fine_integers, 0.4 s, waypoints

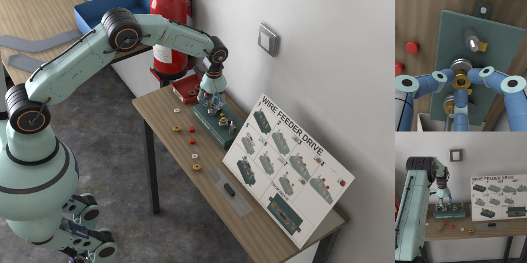R 598 -49 94, 0 -1 -100, 97 -24 0, 18, tips 0 -17 146, 15 9 146, -15 8 146. Base. Camera -75 -1178 1361, 32 60 -73, 88 -47 1
59756,-4875,9413,24667,19348,-41,1850,0,-1726,14578,1530,874,14604,-1470,826,14590,0,0,0

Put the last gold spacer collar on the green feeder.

59743,-4877,8125,24666,19347,-39,408,0,-958,14241,581,285,14140,-549,263,14094,-3,1,0
